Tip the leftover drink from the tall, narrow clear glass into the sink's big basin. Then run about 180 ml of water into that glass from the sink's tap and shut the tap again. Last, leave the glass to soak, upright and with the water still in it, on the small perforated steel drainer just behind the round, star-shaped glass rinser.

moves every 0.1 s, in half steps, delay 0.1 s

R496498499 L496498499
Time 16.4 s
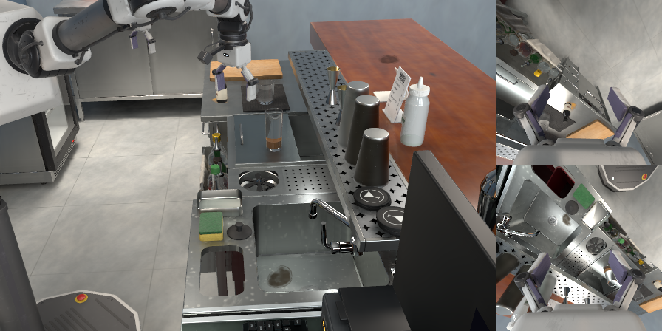C531 R493625545500600500426500567096e460546477 L401648718500600500426500568096e356550669

R496504499 L496504499
R496518499e501512508 L498518500e504528501
R496534499e501530508 L498536500e504546501
R496546499e501542508 L498548500e502556502
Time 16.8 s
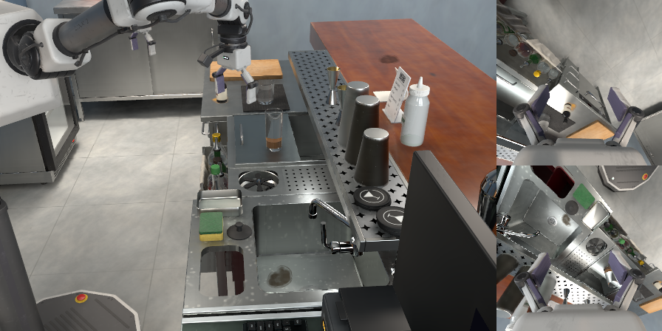C531 R493628544500600500426500567096e461547477 L401650718500600500426500568096e356551669

R498546498e501540508 L496548499e502554502
R496538499e499538508 L496540499e502548502
R496522499e499524508 L496522499e500534500
hold
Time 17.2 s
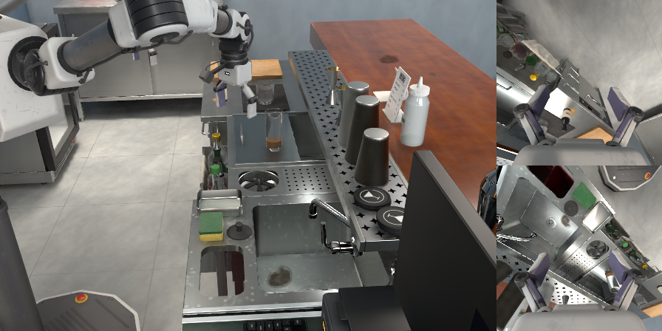C531 R493637545500600500426500567096e461557477 L401660718500600500426500568096e356561669

hold
hold
hold
hold
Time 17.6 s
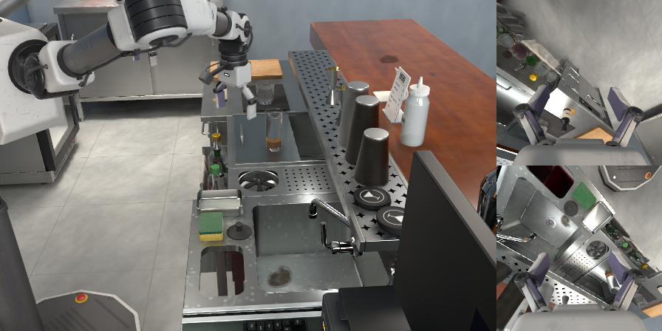C531 R493638545500600500426500567096e460559477 L401660717500600500426500568096e356562669

R497502509499502496500
R499506520501504494500
R500512542502508488500
R503520562504512483500
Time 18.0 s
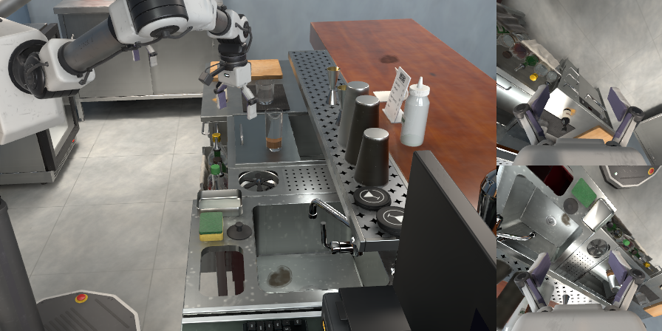C531 R493639547502600500428502569096e460555480 L401660717500600500426500568096e356562669

R505528586505516479500
R507532602506518475500
R507536610508520472500
R507536610510520472500
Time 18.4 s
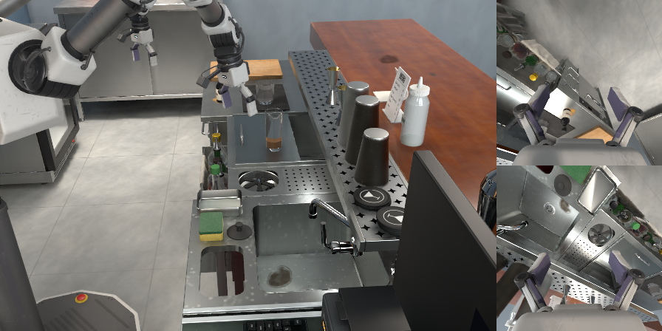C531 R495645565518598501437511577096e460540507 L401660718500600500426500568096e356562669

R509536610510520472500
R509536610510520472500
R507538610512518472500
R505540611514516474500
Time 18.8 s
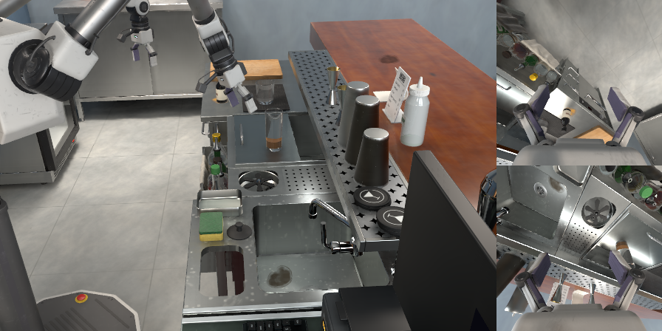C531 R498653588537593501452518586096e453536546 L401660718500600500426500568096e356562668

R505540611514514474500
R505540611516514473500
R504540609520512473500
R504540609522510472500
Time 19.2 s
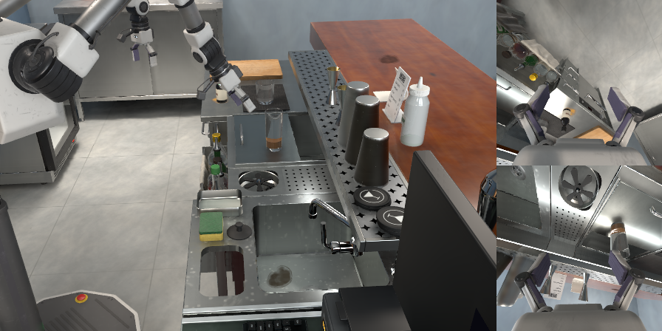C531 R499662611554584504465518592096e443546576 L401660718500600500426500568096e356562668

R505542611522510472500
R505542611524508474500
R508542604525506476500
R514540593523506478500
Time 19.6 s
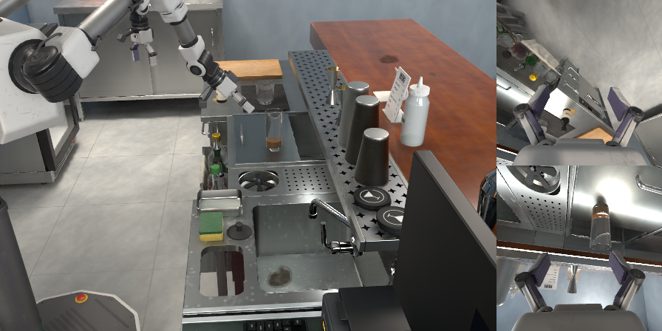C531 R500671633568572511475509596096e436562594 L401660718500600500426500568096e356562668

R519536574520504483500
R522530551514502488500
R518522528509500493500
R516512512
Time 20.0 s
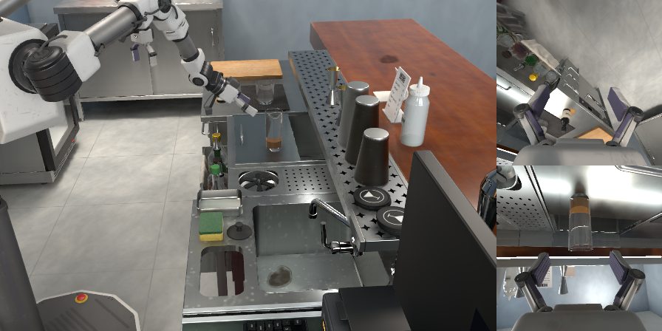C531 R503678646575564516478502598096e435578601 L401660718500600500426500568096e355562668

R510504502
R504498497502500498500
R499498496
hold
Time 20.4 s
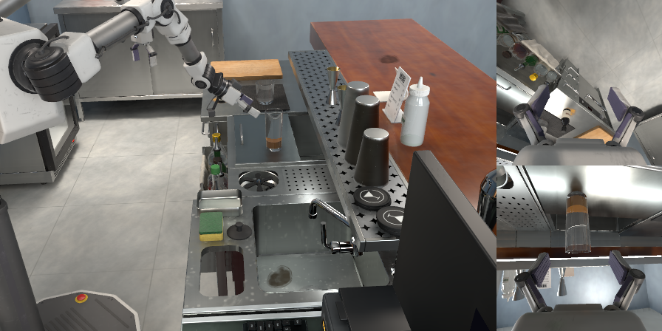C531 R506680648576562517478500598096e436582601 L401660718500600500426500568096e355561668

hold
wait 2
R497496494
hold
hold
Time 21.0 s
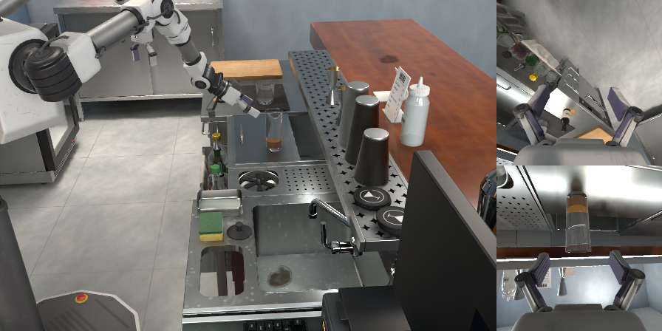C531 R506680648576562517478500598096e436582601 L401660718500600500426500568096e355562668

R499498496
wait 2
R506504497
R514510500
R529522504
R541532506
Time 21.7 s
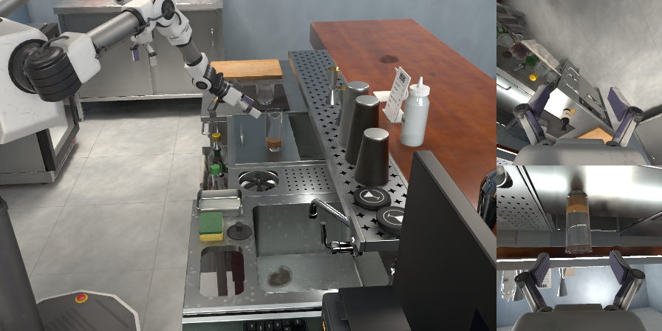C531 R507681648577562517478500598096e437583601 L401660718500600500426500568096e355562668

R552538506
R554540508
R546536507
R535528505
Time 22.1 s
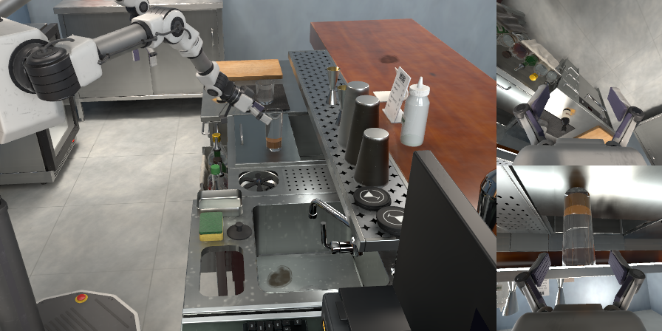C531 R517689650576562516479500598096e443596598 L401660718500600500426500568096e355562668

R522516501 L498498498
R512508498
hold
R498498498
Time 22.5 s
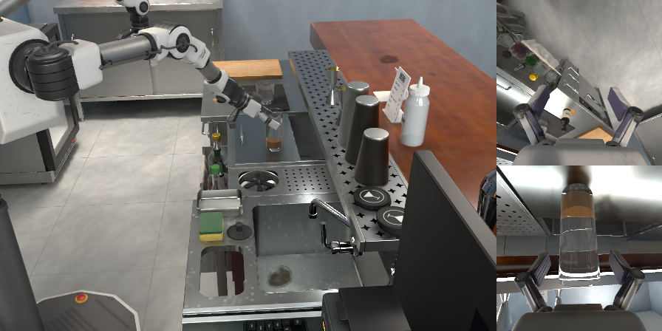C531 R523693651576562517479500598096e446604597 L401660718500600500426500568096e355562668

hold
R497498496500500500460
R497498496500500500460
R497498496500500500460
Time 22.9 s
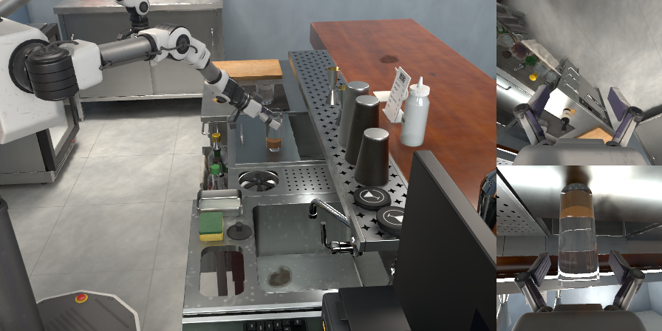C531 R523694652576562517478500598092e446605597 L401660718500600500426500568096e355562669

R497498496500500500460
R495498497500500500460
R497498494500500500490
R497498494500500500490
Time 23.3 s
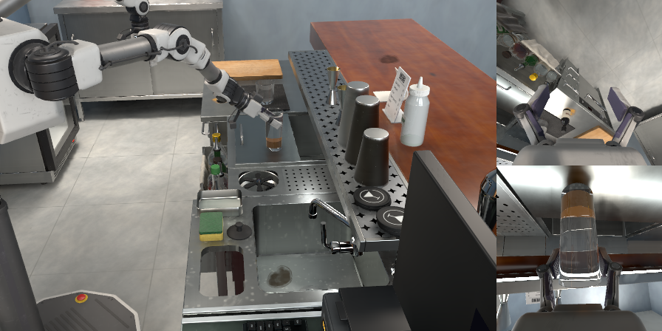C531 R523693652577562517478500598060e446605597 L401660718500600500426500568096e356562669

R497498494500500500490
hold
hold
hold
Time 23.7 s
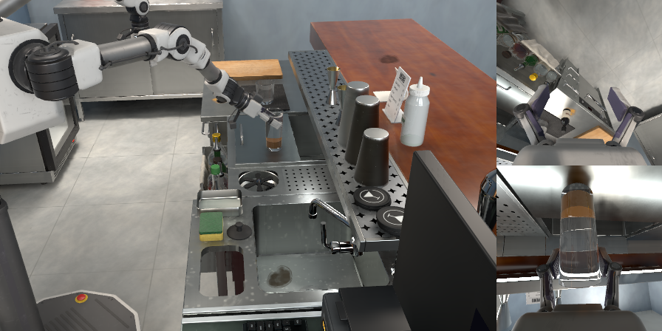C531 R523693652577562517478500598060e446605597 L401660718500600500426500568096e356562669

hold
hold
hold
R495498495
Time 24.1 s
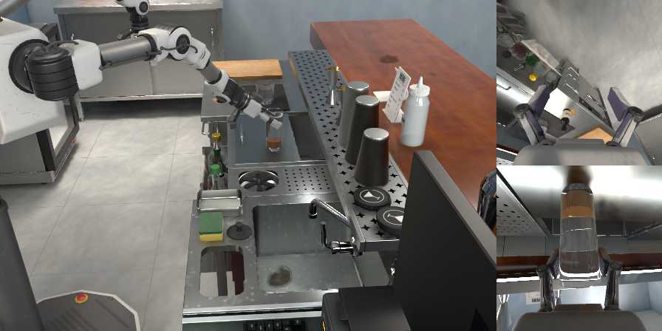C531 R523693652577562517478500598060e446605597 L401660718500600500426500568096e356562669

hold
hold
hold
R495492495
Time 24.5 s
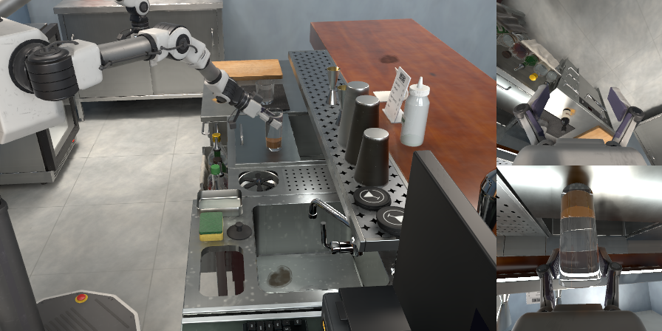C531 R523693651577562517479500598060e446605597 L401660718500600500426500568096e356562669

R497486492
R500478484500504500500
R499472468502508500500
R498472446500516500500
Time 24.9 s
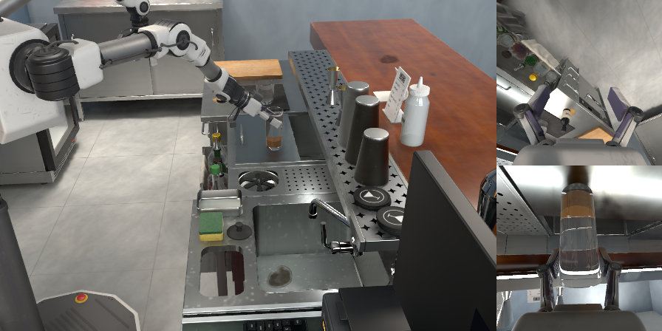C531 R523691650577562515480500598060e446602597 L401660718500600500426500568096e355562668

R501474425500522500500
R504480404500528500500
R506488390500532500500
R507492384500534498500
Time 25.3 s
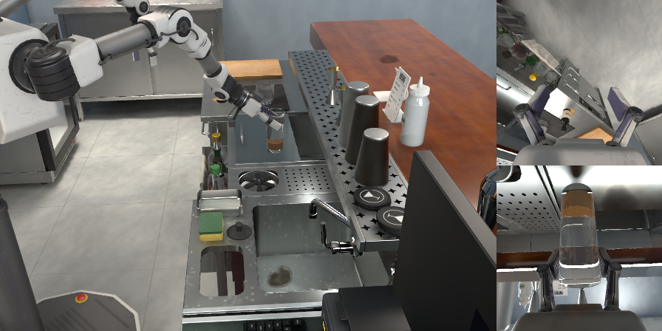C531 R524688637578563506493500600060e448592594 L401660718500600500426500568096e355562668

R506494382500536498500
R505494384500536500500
R505494384498536500500
R505492386498534500500
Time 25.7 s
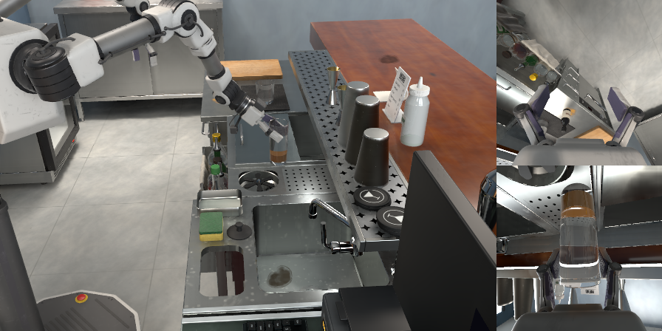C531 R525687614577562488516500599060e453586589 L401660718500600500426500568096e355562669

R503494386498534498500
R501500389494532499500
R501504389490528500500
R502512392482524501500
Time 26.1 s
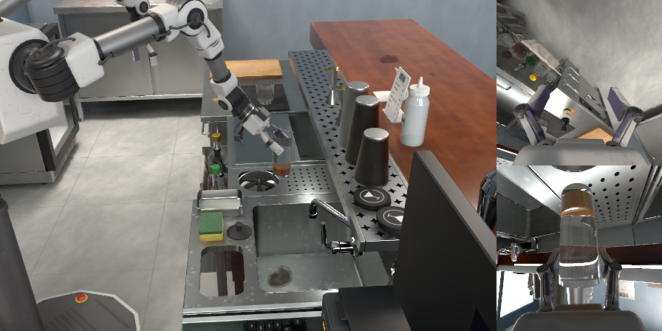C531 R527687589572562467540502592060e459583582 L401660718500600500426500568096e355562669

R500518397478522501500
R499522399474520502500
R499524401472518504500
R499524401471518506500
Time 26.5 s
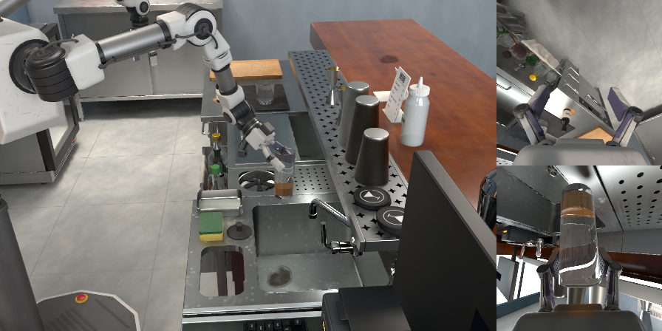C531 R527691568565556449552517584060e466588575 L401660718500600500426500568096e355562669

R497526399469518511500
R497524403472518512500
R497524403472520512500
R497524403472520514500
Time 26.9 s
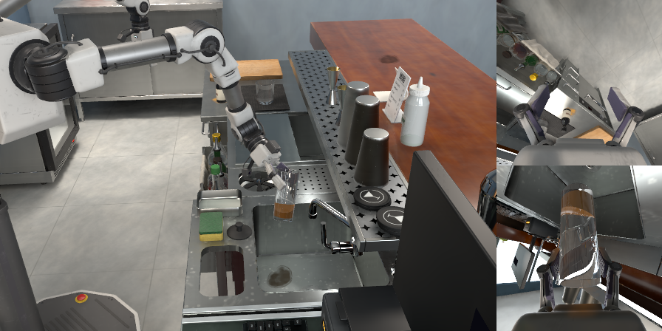C531 R528696551555549433559534573060e471597569 L401660718500600500426500568096e355562669

R496524408474520516500
R498520419478518515500
R496516434482514513500
R495508454489510510500
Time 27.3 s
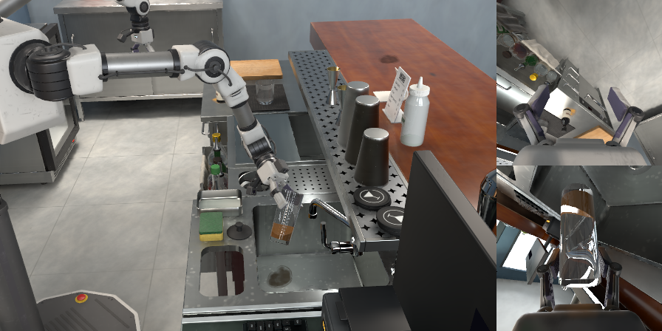C531 R528702531538540417563555555060e474609562 L401660718500600500426500568096e355562669

R496502472493506507500
R496498486
hold
hold
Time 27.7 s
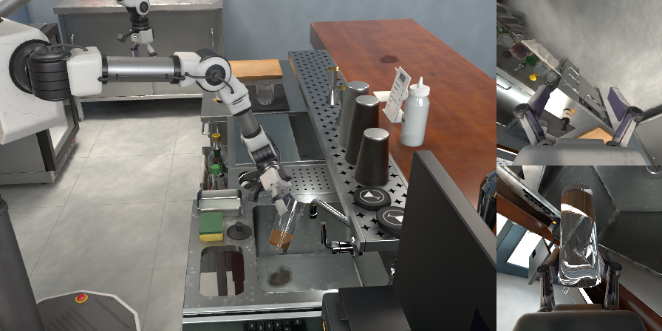C531 R528704526533538414563560550060e475613559 L401660718500600500426500568096e355562669

hold
hold
hold
R496494503
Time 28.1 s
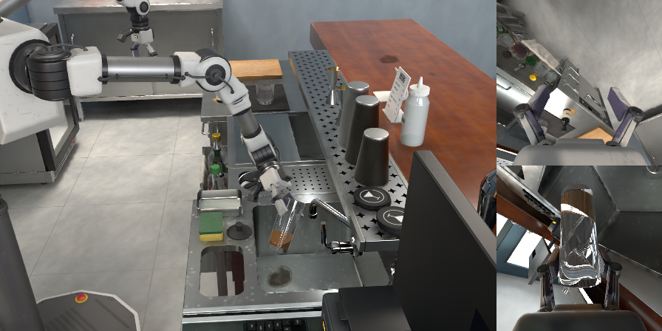C531 R528704526533538414563559550060e475613559 L401660718500600500426500568096e356562669

R497494505
hold
hold
hold
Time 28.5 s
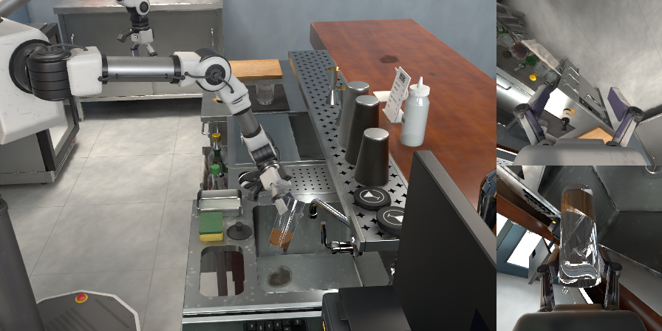C531 R528704526533538414563559550060e475613559 L401660718500600500426500568096e356562669

R496496499491492518500
R496496499483484537500
R496496501480476552500
R496494501478474558500
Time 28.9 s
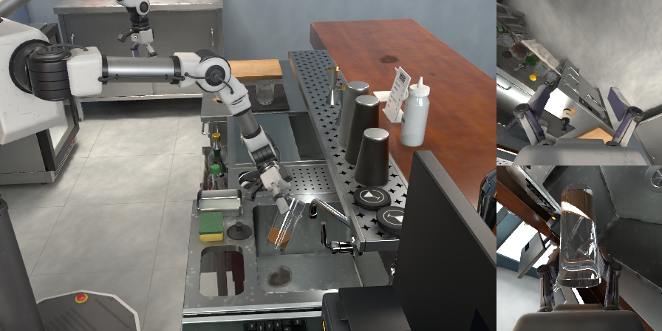C531 R528704526533538413552569550060e475613559 L401660718500600500426500568096e356562669

R496494501477472562500
R496496499477474560500
R498496498480478552500
R498496500482480543500
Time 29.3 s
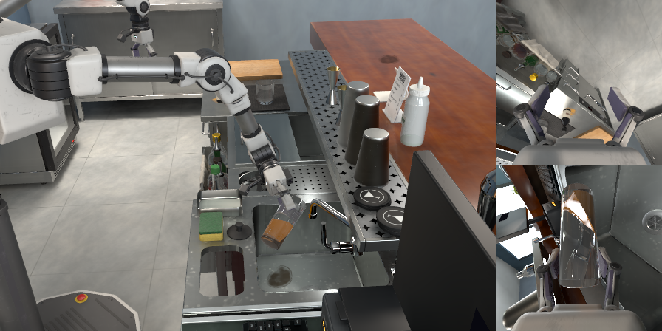C531 R528704526533538413504591541060e475613559 L401660718500600500426500568096e356562669

R496496501485484537500
R496494501487486532500
R496494499488488530500
R496494499490488528500
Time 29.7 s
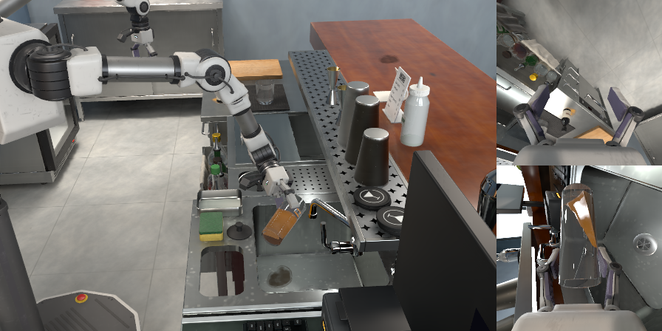C531 R528704526533538413475592531060e475613559 L401660718500600500426500568096e356562669

R496496499490488526500
R496496501488488526500
R498496500488488528500
R498496500488488530500
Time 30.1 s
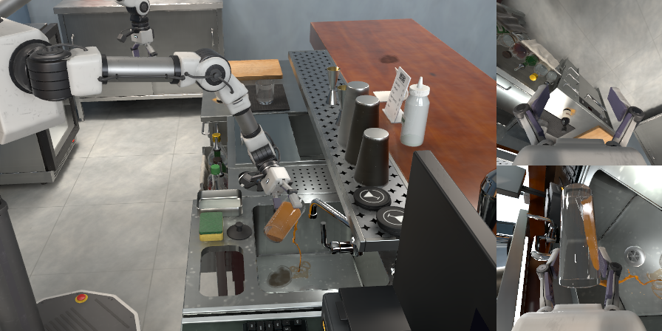C531 R528704526533538413456587521060e475613559 L401660718500600500426500568096e356562669

R496496499488486530500
R496494499487486532500
R496494501487486532500
R496496501487486534500
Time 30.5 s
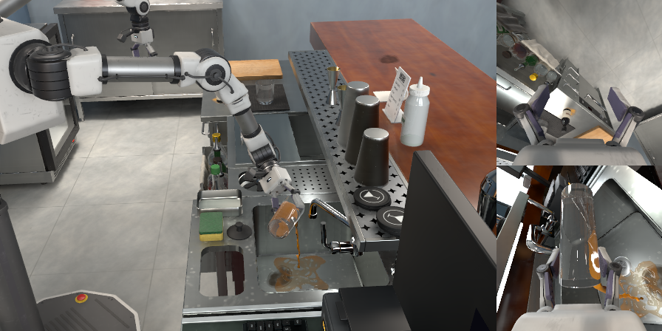C531 R528703526533538414435576509060e475613559 L401660718500600500426500568096e356562669

R496496501488486530500
R496496499490488526500
hold
R496496499497498505500
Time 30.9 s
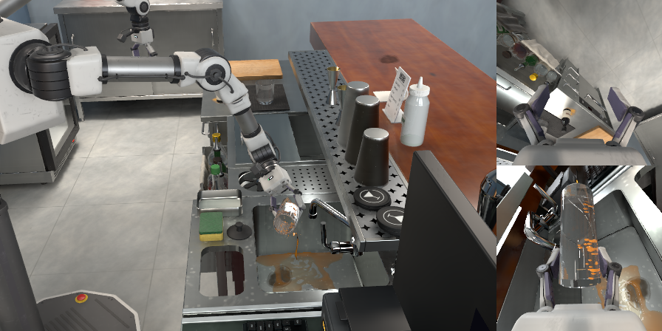C531 R528704526533538414421561497060e475613559 L401660718500600500426500568096e356562669

R498494500
hold
hold
R496496499507510479500
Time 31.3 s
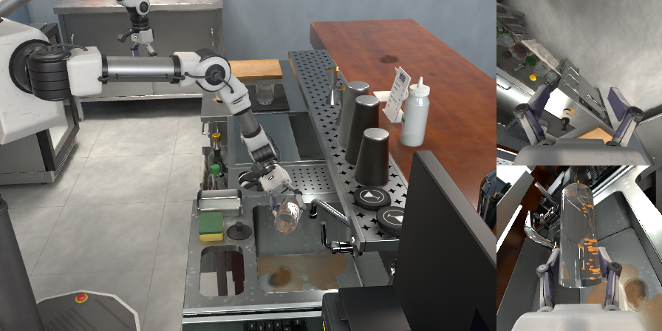C531 R528704526533538414420561497060e475613559 L401660718500600500426500568096e356562669

R496496499515520455500
R496496499524528434500
R496496501528534419500
R496494501531538412500
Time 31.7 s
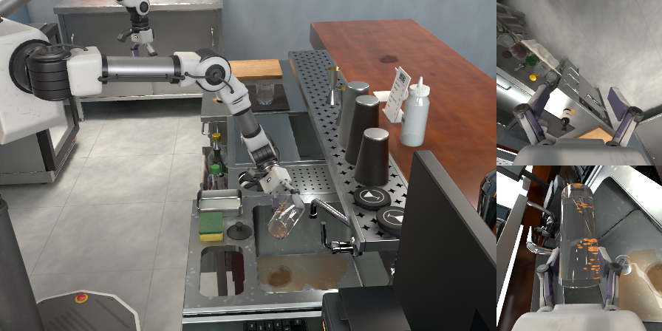C531 R528704526533538414447583517060e475613559 L401660718500600500426500568096e356562669

R496494501531538412500
R496494499531538412500
R496496499533540410500
R498496498533540410500
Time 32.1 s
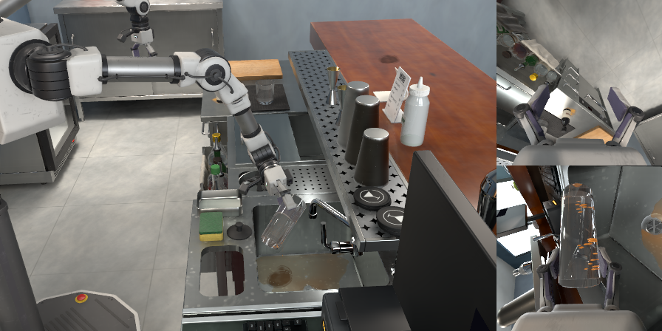C531 R528704526533538414513589544060e475613559 L401660718500600500426500568096e356562669

R498496500533540410500
R496494501531540412500
R496496499530536419500
R497502496522522444500
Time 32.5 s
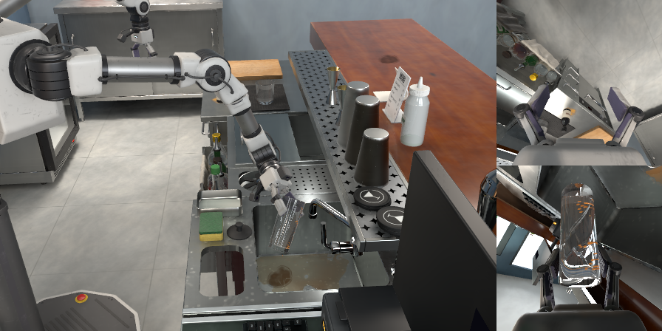C531 R528704526532538413572550549060e475613559 L401660718500600500426500568096e356562669

R501512496513508476500
R509528493511498492500
R516546487515492492500
R522564483521488491500
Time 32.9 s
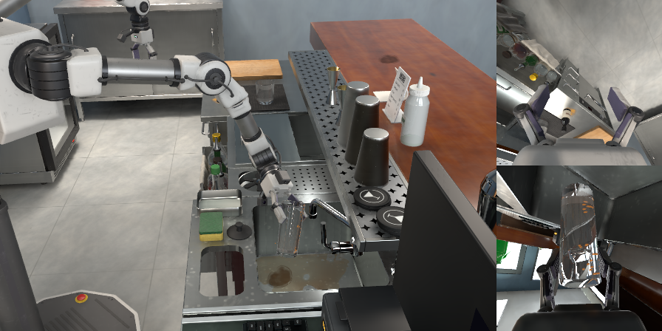C531 R530708525535541416582529549060e475615559 L401660718500600500426500568096e356562669

R527580478527488490500
R529586477529488492500
R529586477529488492500
R527584480527488494500
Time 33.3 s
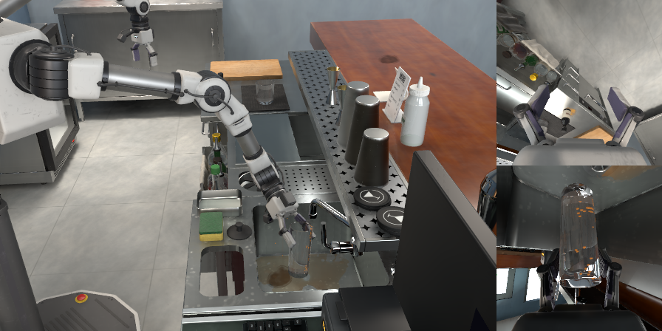C531 R535723522543551426580516558060e474626554 L401660718500600500426500568096e356562669

R524576482524490496500
R518562487518492497500
R511546492512494498500
R503530495506496499500
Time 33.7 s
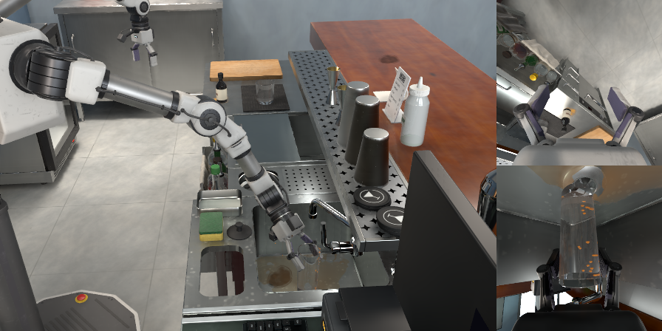C531 R541741518550561438577502564060e471640547 L401660718500600500426500568096e355562669

R500518498504498499500
hold
R496500501
hold
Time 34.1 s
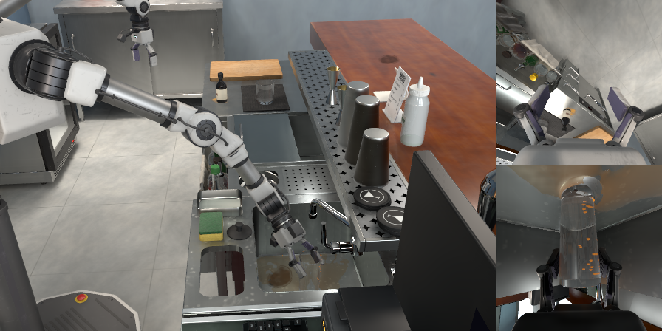C531 R542745517550562440576501565060e468647545 L401660718500600500426500568096e355562669

hold
hold
R496498499500500500536
hold
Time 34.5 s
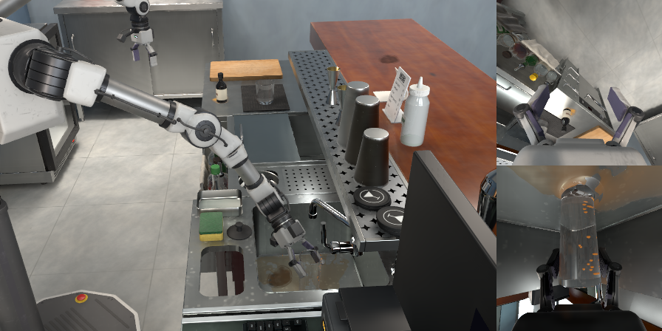C531 R542745517551562440576501565060e468647545 L401660718500600500426500568096e356562669

hold
hold
hold
hold
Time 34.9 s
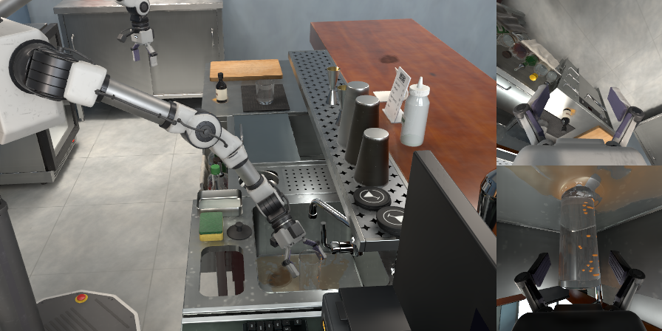C531 R542745517551562440576501565096e468648545 L401660718500600500426500568096e356562669

R494494501
R492492503
R489486508
R480476517
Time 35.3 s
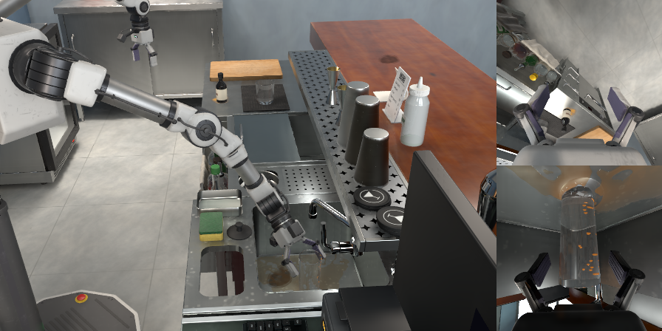C531 R542745518551562440576501565096e468647545 L401660718500600500426500568096e356562669

R475468522500500500497
R472456518
R473446506498500500493
R477436483494500499500
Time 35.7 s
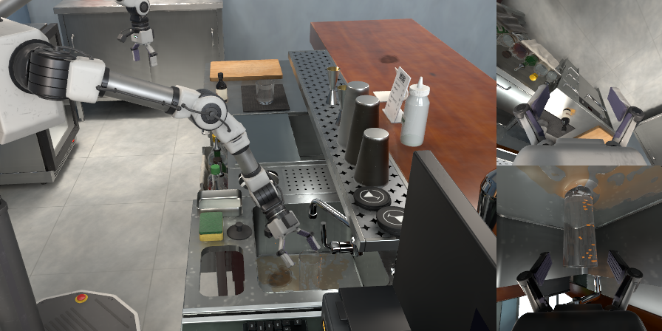C531 R538738522551562441576500565090e472637549 L401660718500600500426500568096e356562669

R484432460492500499491
R492428436490500502500
R496424422490500502490
R498422417488498500500
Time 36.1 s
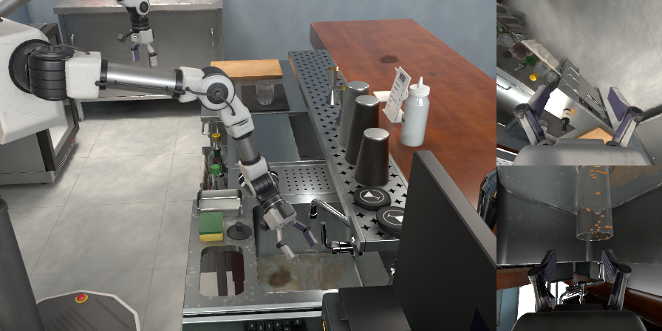C531 R535725513551559438575504566074e478621546 L401660718500600500426500568096e356562669

R496418422487496496489
R494412434487494492500
R488404447486492488488
R482396462487488484500
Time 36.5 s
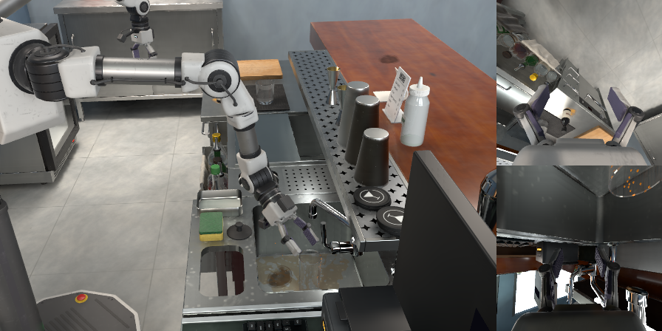C531 R535711500555554436573507568056e483605530 L401660718500600500426500568096e355562669

R480392473487484480491
R485402478491484479500
R493416479491486479496
R508440472493488483500
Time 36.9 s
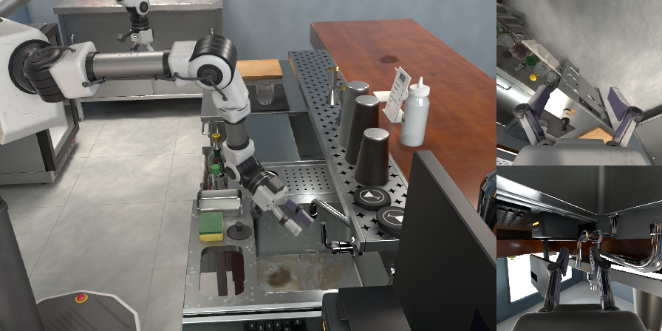C531 R532688494568542440565503576034e482592508 L401660718500600500426500568096e356562669

R521464466494492487500
R536488460
R543504461497498496500
R538512468
